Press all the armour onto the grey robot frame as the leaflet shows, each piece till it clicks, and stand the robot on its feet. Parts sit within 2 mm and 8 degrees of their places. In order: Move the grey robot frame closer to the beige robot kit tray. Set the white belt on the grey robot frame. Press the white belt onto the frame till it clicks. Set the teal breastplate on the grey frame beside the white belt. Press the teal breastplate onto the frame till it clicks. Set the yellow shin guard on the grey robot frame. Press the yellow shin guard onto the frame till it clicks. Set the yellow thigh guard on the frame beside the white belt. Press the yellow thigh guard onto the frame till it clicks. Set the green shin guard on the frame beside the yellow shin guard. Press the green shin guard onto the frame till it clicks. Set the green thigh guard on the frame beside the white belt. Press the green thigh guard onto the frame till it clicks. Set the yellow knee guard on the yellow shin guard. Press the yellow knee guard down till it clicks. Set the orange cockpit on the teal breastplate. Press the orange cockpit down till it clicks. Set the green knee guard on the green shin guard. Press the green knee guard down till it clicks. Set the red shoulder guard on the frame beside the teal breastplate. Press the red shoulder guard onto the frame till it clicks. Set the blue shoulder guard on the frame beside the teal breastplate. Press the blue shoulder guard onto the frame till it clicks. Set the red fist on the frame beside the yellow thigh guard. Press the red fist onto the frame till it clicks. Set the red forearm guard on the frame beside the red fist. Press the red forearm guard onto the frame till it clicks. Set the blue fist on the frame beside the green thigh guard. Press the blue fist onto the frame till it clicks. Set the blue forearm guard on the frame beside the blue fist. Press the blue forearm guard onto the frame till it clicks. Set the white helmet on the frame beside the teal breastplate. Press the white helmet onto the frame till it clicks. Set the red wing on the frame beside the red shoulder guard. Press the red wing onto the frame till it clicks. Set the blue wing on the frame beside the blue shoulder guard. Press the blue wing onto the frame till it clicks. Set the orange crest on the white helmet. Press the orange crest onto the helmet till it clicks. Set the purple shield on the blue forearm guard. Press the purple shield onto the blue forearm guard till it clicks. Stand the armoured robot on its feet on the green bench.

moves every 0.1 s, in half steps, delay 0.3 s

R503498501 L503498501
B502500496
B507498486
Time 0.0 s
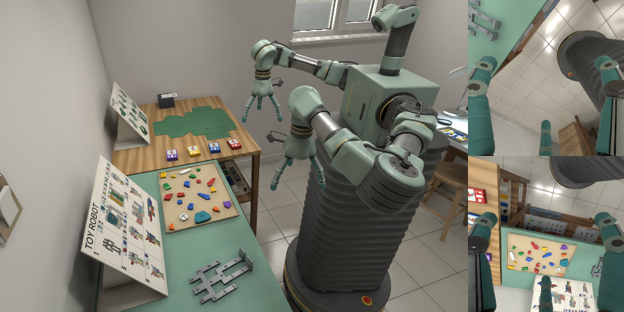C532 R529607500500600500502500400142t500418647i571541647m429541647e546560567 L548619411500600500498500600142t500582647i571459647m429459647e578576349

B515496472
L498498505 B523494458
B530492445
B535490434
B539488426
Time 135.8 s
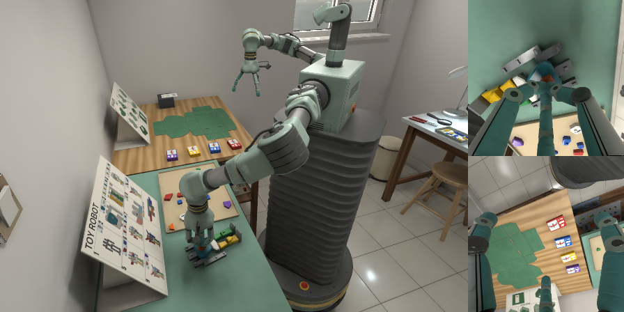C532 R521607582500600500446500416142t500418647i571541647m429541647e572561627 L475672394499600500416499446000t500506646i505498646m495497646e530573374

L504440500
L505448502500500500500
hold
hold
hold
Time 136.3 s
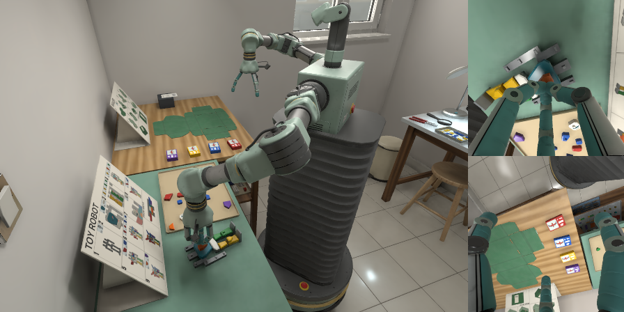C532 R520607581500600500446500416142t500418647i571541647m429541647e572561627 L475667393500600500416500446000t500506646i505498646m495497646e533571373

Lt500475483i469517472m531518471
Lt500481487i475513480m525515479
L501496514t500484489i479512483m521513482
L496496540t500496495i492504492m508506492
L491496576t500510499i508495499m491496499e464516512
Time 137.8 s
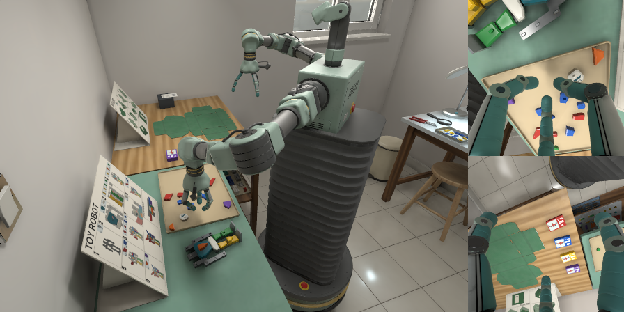C532 R520607581500600500445500416142t500418647i571541647m429541647e572561627 L469664431500600500415500447026t500521646i519490647m481490647e513578382

L480496658t500499501i499500500m502500500
L482498657
L482498657m501500500
L482498657
L480500658e429524644
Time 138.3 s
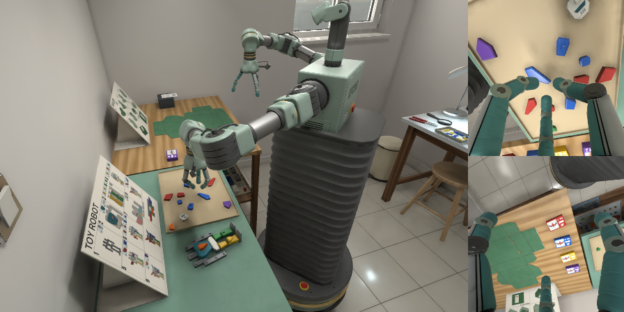C532 R520607581500600500445500416142t500418647i571541647m429541647e572560627 L464664462500600500415500448024t500520646i518490647m482490647e493587400

L481510654
L481522645500502500500
L486536619
L490544585
L497542548
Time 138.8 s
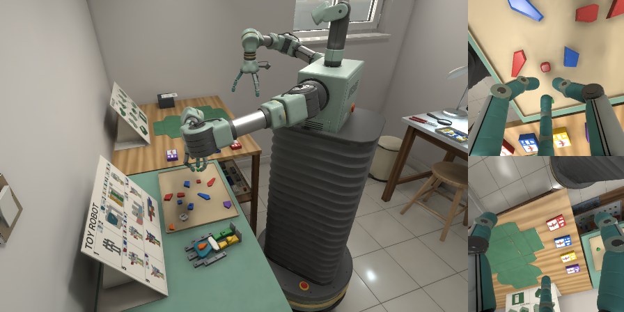C532 R520607581500600500445500416142t500418647i571541647m429541647e572561627 L460665493500600500415500448023t500519647i517490647m483490647e478593425

L500528522
hold
hold
hold
hold
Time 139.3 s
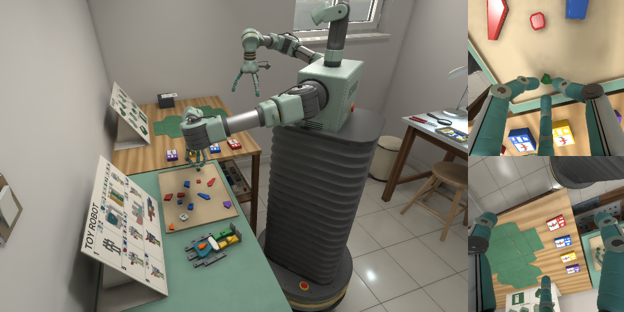C532 R520607582500600500446500416142t500418647i571541647m429541647e572560627 L457672509501600499414500449023t500519647i517490647m483490647e474599442

L503508501
L503520501
L503528501
L503530501
L503524501
L504518500
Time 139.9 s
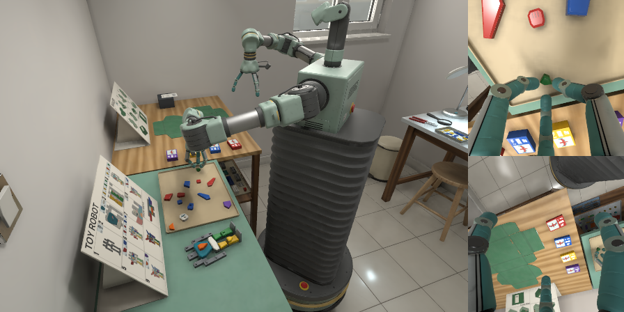C532 R520607581500600500445500416142t500418647i571541647m429541647e572561627 L457674510500600500414500449023t500519647i517490647m483490647e474600443

L504510499
hold
hold
hold
Lt500495500i496502500m504502500
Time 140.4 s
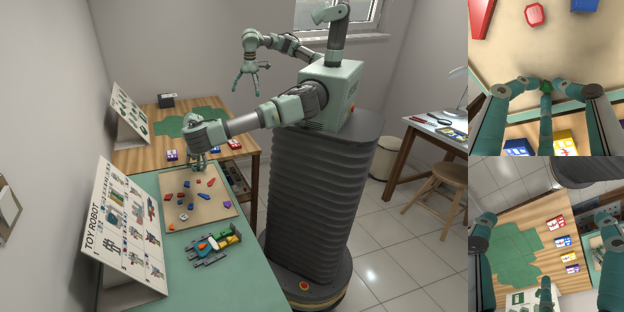C532 R520607581500600500445500416142t500418647i571541647m429541647e572561627 L457679510500600500414500449023t500519647i517490647m483490647e474603443

Lt500494500i496503500
Li495503500m505503500
L503498501t500494500i495503500m505503500
Lt500498499i499501499m501501499
Lt500495497i495503497m505503497
Lt500495497i494504496m506503496
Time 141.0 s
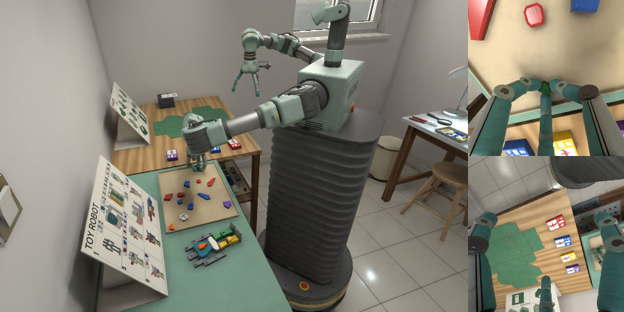C532 R520607581500600500446500416142t500418647i571541647m429541647e572561627 L457679510500600500414500449015t500515647i514492647m486492647e474603443

L503494501
L502488499i494503497
L502478499
L502470499
L502474499
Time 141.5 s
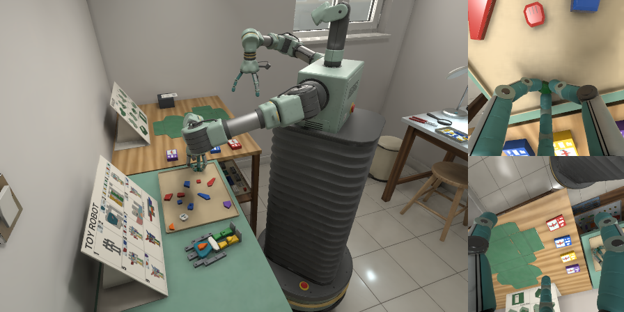C532 R520607581500600500445500416142t500418647i571541647m429541647e572561627 L457679510500600500414500449012t500513647i513493647m488493646e474603443

L504482500
hold
hold
L502496499
hold
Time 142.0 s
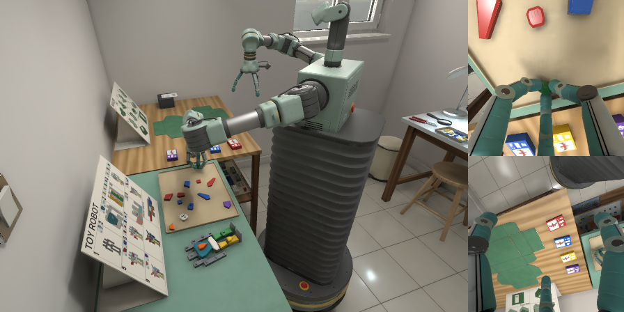C532 R520607581500600500446500416142t500418647i571541647m429541647e572561627 L457676510500600500414500449012t500513647i513492647m488493646e474601443

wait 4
L505474491500506500500
L509452479500516500500
L518434448500534500500
L531436415500550500500
L541450385500562500500
L550468369500570500500
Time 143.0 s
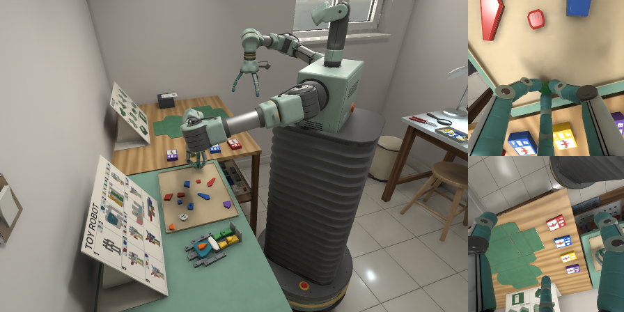C532 R520607581500600500446500416142t500418647i571541647m429541647e572561627 L458673509500600500413500451012t500513647i513492647m488493646e474599442

L551482362500576500500
L550492360499580498500
L552496357497584499500
L552496359497588499500
L552496359498592501500
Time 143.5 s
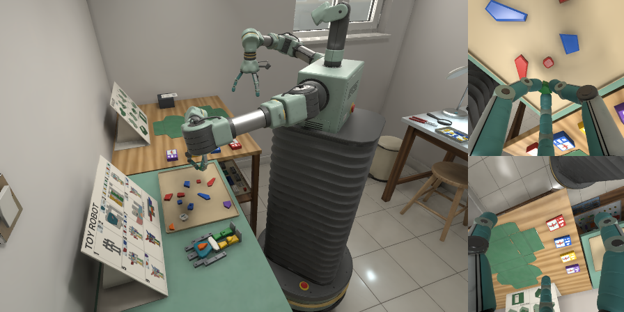C532 R520607581500600500446500416142t500418647i571541647m429541647e572561627 L464664489499600500401500488012t500513647i513492647m488493646e479591421

L552496359500594500500
L552498357500594500500
L553498357498592501500
L552498359498590501500
L552496359498586501500e624468417
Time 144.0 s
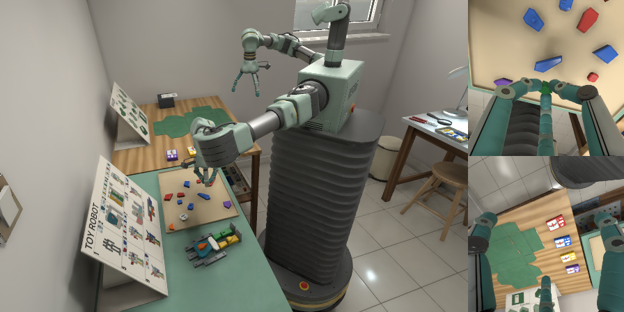C532 R520607581500600500446500416142t500418647i571541647m429541647e572561627 L474664461499600500411500546012t500513647i513492646m488493646e495585397

L552500359498582501500e629466428
L552504359500578500500e629462439
L549516367500574500500e613462454
L544528377500568500500e589466469
L535538409498552501500
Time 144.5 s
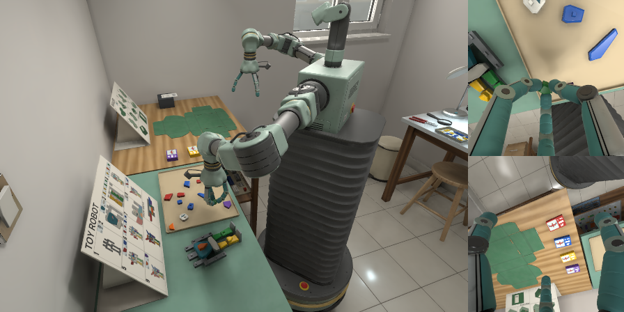C532 R520607581500600500446500416142t500418647i571541647m429541647e572561627 L484664433499600500452500588012t500513647i513492646m488493646e520578378

L522542440498536501500
L512532471
hold
hold
hold
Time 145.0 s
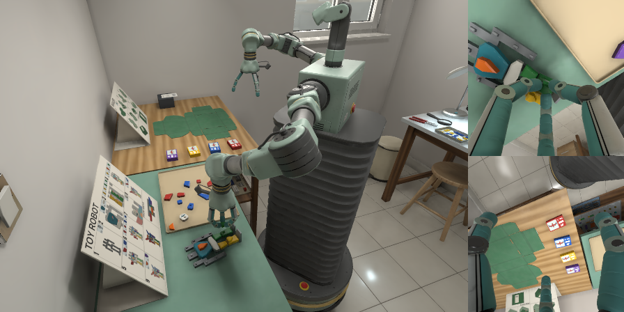C532 R521607581500600500445500416142t500418647i571541647m429541647e572561627 L492670411499600500492500600012t500513647i513492646m488493646e537572372

hold
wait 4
L503500501i494504497m505502498
L503504501
L503506501
L503506501
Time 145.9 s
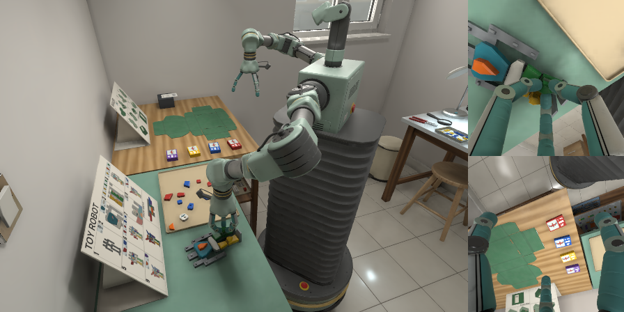C532 R520607581500600500445500416142t500418647i571541647m429541647e572561627 L492672410499600500496500600012t500513647i513492646m488493646e537572372

L503506501
L503506501
hold
hold
hold
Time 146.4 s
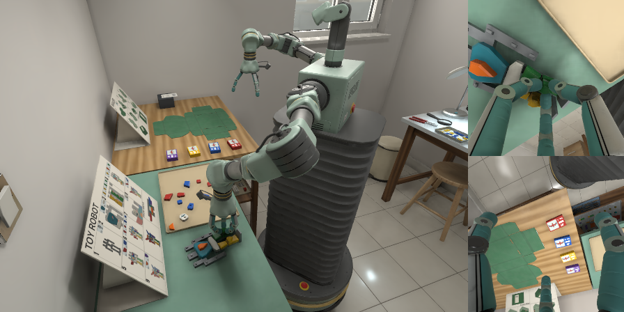C532 R520607581500600500445500416142t500418647i571541647m429541647e572561627 L492674410499600500496500600012t500513647i513493646m488493646e536573372

hold
Lt500498499i497502499m503501499
Lt500499500i499500500m501500500
Lt500502500i501499500m499499500
Lt500503500i502499500m497499500
hold
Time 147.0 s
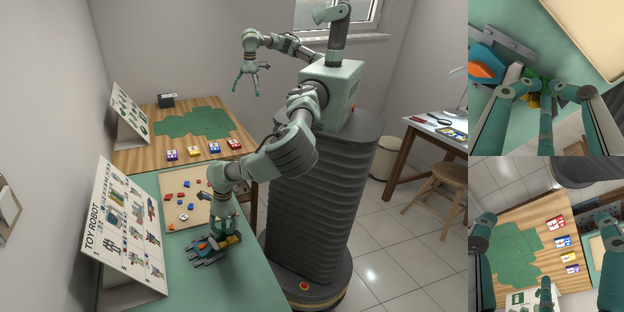C532 R520607581500600500446500416142t500418647i571541647m429541647e572561627 L492675410499600500496500600013t500513647i513493647m487492647e535573372

hold
Lt500502500m500499500
hold
L502494499m501500500
L502490499m500501500
L502484499
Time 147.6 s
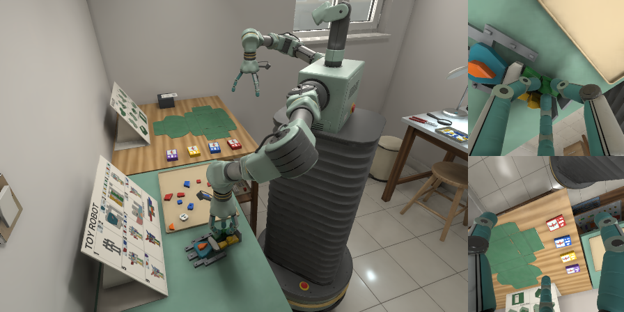C532 R520607581500600500445500416142t500418647i571541647m429541647e572561627 L492675410499600500496500600019t500517647i515491647m485491647e535573373

L504478500
L504478500
hold
L503490501
hold
hold
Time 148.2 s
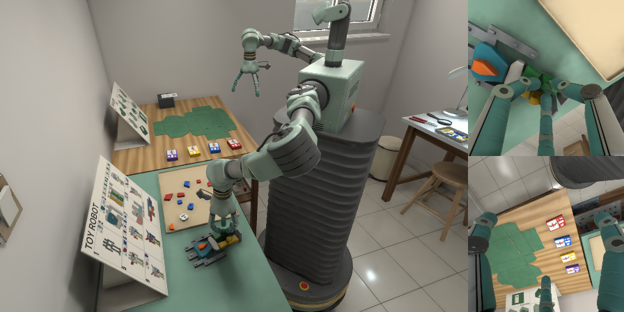C532 R520607581500600500446500416142t500418647i571541647m429541647e572561627 L492672410499600500496500600019t500518647i515491647m485492647e537572372

hold
Lt500495500i495503500m505502500
hold
L502498499t500495500i495503500m505503500
L502498499502500499500t500495500i494503500m505503500
Lt500495500i495503500m505503500
